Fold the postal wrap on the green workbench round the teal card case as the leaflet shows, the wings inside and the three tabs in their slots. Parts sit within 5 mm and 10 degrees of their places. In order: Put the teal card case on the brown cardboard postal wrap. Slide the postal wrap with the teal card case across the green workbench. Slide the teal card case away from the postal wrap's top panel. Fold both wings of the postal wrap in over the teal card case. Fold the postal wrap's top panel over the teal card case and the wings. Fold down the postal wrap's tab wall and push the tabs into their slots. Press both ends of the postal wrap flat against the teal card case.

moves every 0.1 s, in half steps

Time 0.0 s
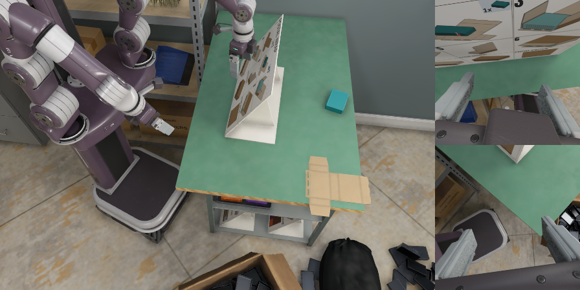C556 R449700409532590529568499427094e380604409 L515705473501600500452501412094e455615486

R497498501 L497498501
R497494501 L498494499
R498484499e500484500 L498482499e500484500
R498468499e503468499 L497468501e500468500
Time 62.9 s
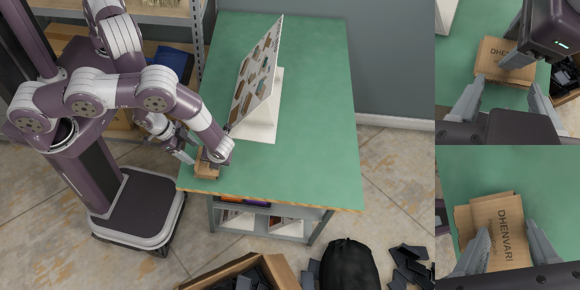C556 R489750404488593536597518486051e461638384 L475740404556582491485500401064e439623413

L539514494
L513522499
L491518501501500509500
L480512502503500519490
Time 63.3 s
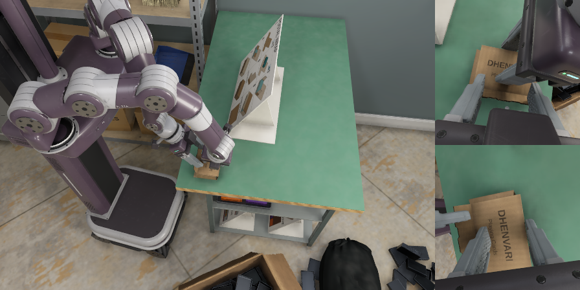C556 R489750404488593536597518486051e461638384 L479743403554584492486500401064e444626413

L479512504504500523500
L483520504504500528496
L488524504503500529500
L490524503504500528500
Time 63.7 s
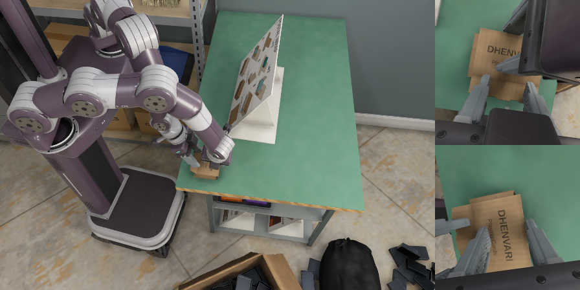C556 R489750404488593536597518486051e461638384 L476747403538592494486500401050e448626416

L483524504505500526500
L479522504502500520500
L481520505502500516500
L488520504502500512500
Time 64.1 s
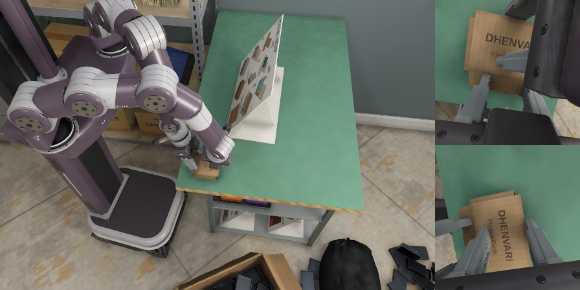C556 R489750404488593536597518486051e461638384 L473751404524597496486499401049e451627416

L494526504504500512500
R502502501501502498500 L496530505504502512500
hold
L496532505
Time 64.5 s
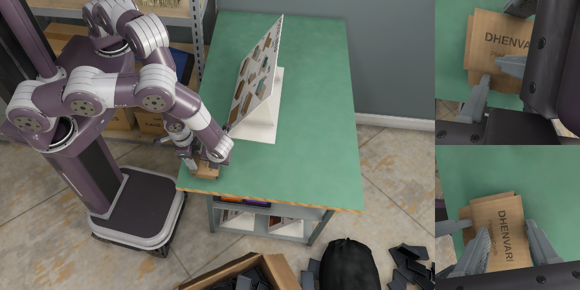C556 R489750405489593536598517486052e461638384 L473751404520598496486499401049e453627417

L489536506503500508500
L480538507503500510500
L473542508504502512500
R503500499500500500500 L501500498500500500500
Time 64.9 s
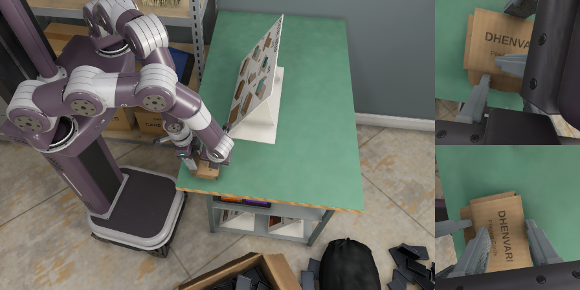C556 R488750405488593536597518486052e461638384 L472751404520598496486499401049e453627416

hold
hold
hold
hold
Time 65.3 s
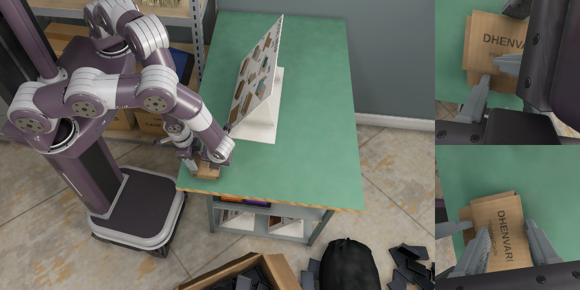C556 R489750404488593536597518486051e460638384 L474751403521598496486499401050e452627416

hold
R499500502502502505500 L490502509501500503500
R499500502503502514500 L481502514
R499500502503502514500 L478506512502500501500
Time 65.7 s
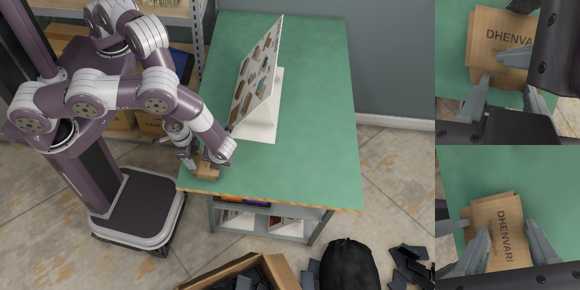C556 R489750404484591537596523486051e461639383 L472751404520598497486500401050e452627417

R499498502501502509500 L477508508
R497498501500500504500 L487512505501500503500
L497514503
L504514502500500504500
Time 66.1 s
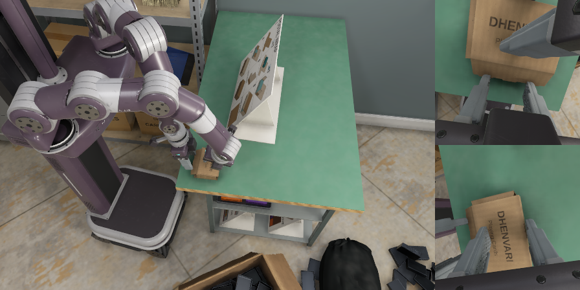C556 R489750404480590537595527486051e461641383 L469753405519598498486500401050e451629416

R497500501 L506510500
L508508501
L507506499499500502500
R497498503 L504504500
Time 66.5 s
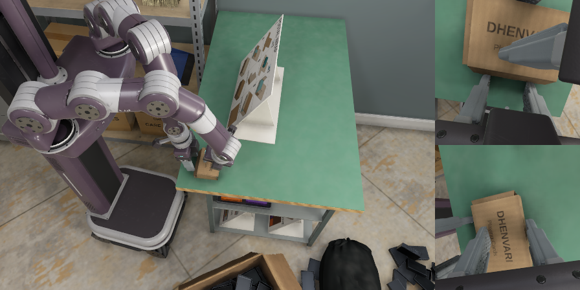C556 R489750404480590537595527486052e461641383 L471756405516599498486500401050e453631416

hold
hold
hold
L491500501
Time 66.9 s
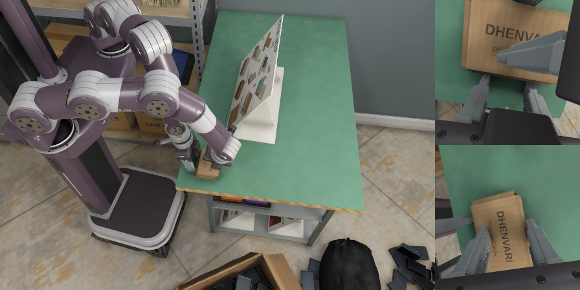C556 R489750405480591537595527486052e461641383 L471756405516599498486500401050e454631416

L485502500
R496498500501500503500 L482504501502502501500
R494498500 L486504503
L497504503
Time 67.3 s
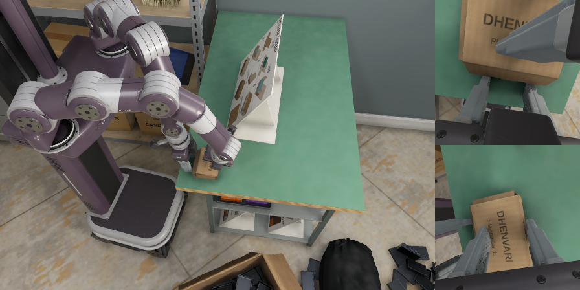C556 R488750405479590538595528486051e461641383 L468757405515599498485501401050e452632415

L508500501
L515498500
L518498499
R495502502 L519496497499498497500
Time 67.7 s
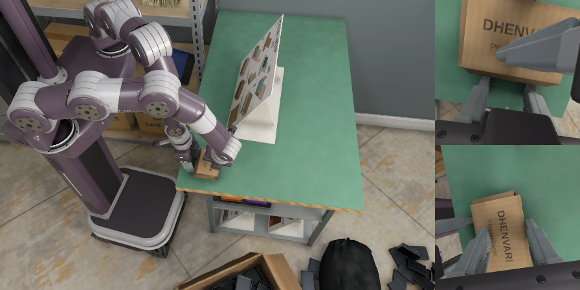C556 R489750404479590538595528486051e461641383 L471757405515599498485501401050e454632415

L519496497498498495500
R493504501500500496500 L517496496
R493506501499500493500 L514496497500500496500
R495506502498500488500
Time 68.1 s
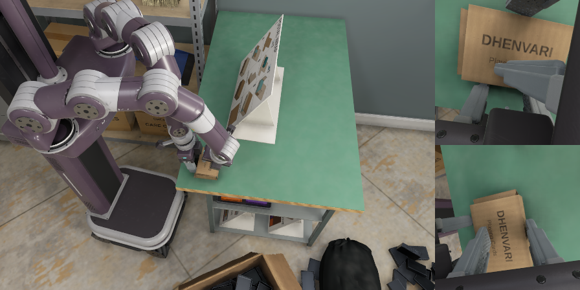C556 R488750404481591538596526486052e461640383 L474757404516599498485501401050e455632416

R495506502498500484500 L503498499
R494506504496500483500 L498498499
R493508501496500483500
L497500503
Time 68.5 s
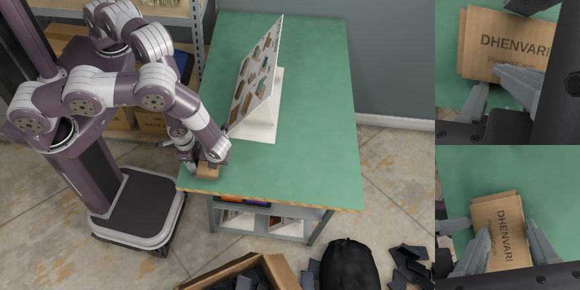C556 R488750404492593536598514485051e460636384 L473757404517598498485501401050e455632415

L497500503
L497500501
hold
hold
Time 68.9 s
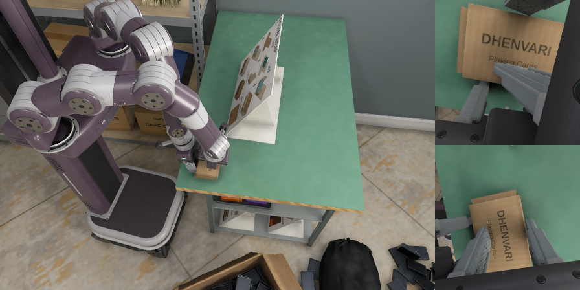C556 R488750405493593536598513485051e460635384 L473757404517598498485501401050e455632415

hold
hold
L497498501
hold
R495512502499500497500
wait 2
R497508501501500507500 L490498503499500497500
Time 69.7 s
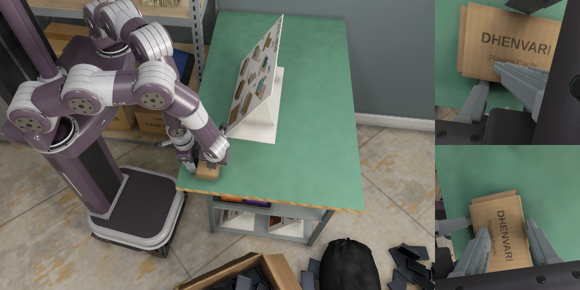C556 R488750404493593536598513485051e460635384 L473757404518598498485501401050e454632415

R499506502503500514500 L481496503
R502504501502500512500 L484496502499500497500
hold
hold
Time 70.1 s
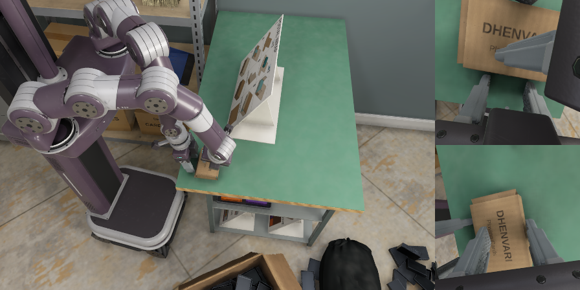C556 R488750404485592537597521485052e461639383 L471757404519598497485500401050e452632415

hold
R504490502499500491500 L500494515498500488488
R502482494495500485492 L499488528494500478474
R485478463490498483500 L501478546490502483500
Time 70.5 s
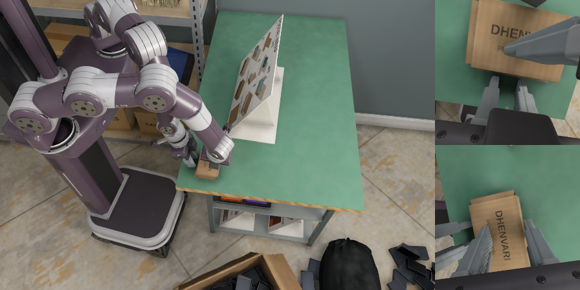C556 R489749404490593536598516485044e460635383 L471756407527596496485500401024e450631416

R466482430485498483486 L505474562489504491490
R464494414483500482500 L512476572486504498500
R470506414482500486500 L518482572484504502500
R478522437486500492500 L542496556483506504500
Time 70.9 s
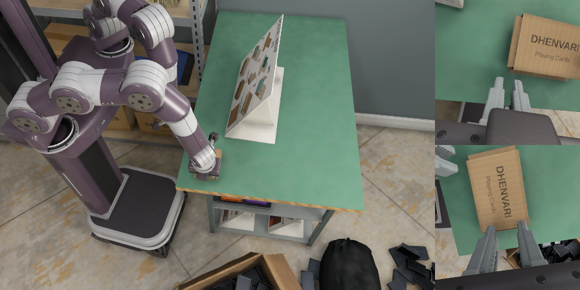C556 R483747387502597526599502485030e456628375 L473751421529594485482490402014e456627430

R487532464488500497500 L564508533484506502500
R493532486 L575516507488504502500
R497522503 L569518485493502501500
R499510517 L538510475
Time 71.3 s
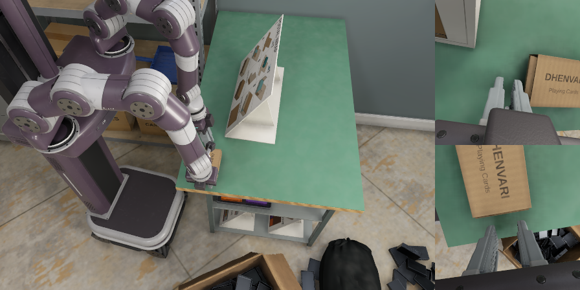C556 R482753383503598521599500485030e457632374 L486753424527593476480481404014e467631441

R501500524 L508498471
R502494522 L495494476
R499494517 L496494483
R500496511
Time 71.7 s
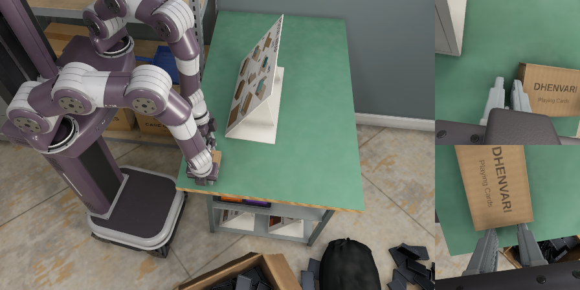C556 R482753387503598520599500484030e457632377 L489754419527593476480481404013e466631438

hold
hold
hold
R496498494 L500496506
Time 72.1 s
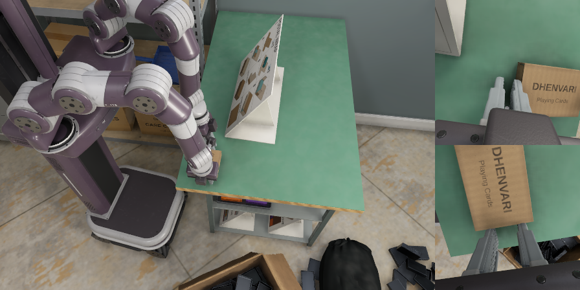C556 R482753387503598520599500484030e457631378 L489754419527593476480481404013e466631438

R494492482 L498490516
R497460481504498495500 L476458521501500498500
R497428486507498492540 L452426517504498495540
R492414482509500489540 L425420519507498494540
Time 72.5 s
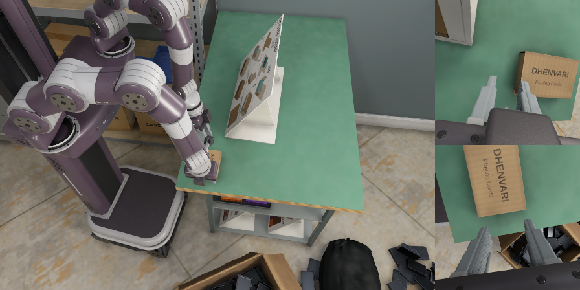C556 R482743383507597524599496485063e454625374 L483743423529593477480483404047e462623440

R488416476509500489540e475462483 L412432520507498494540e442434483
R490434477508500490524 L423452518506498496540
R495452481506500492500 L445470514505498498500
R498476488504500495500 L470486509
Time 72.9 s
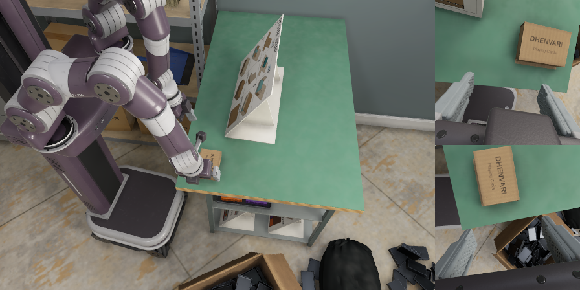C556 R481731379514595529598490485094e447613369 L468734426532593481481487403094e451612436

hold
R499498502
hold
hold
hold
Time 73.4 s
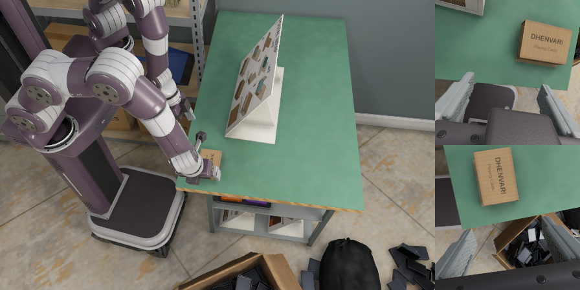C556 R481731379514594530598490485094e446613368 L468734426532593481481487403094e450611436

R496498500 L496498500
R496498500 L496498498
hold
R497498501
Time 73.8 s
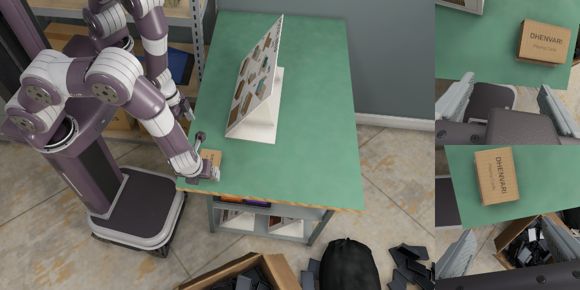C556 R480730379514594530598490485094e446613368 L468734426532593482481487403094e450611436

hold
hold
hold
hold
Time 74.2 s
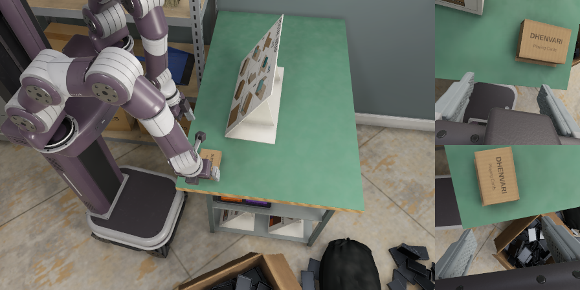C556 R480730379514594530598490485094e446612368 L468734426532593481481487403094e450611436

hold
hold
hold
hold
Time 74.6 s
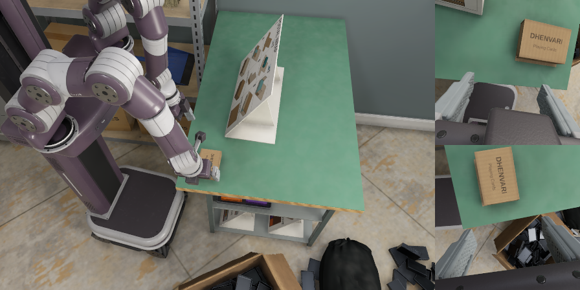C556 R480730379514594530598490485094e446612368 L468734426532593481481487403094e450611436

done
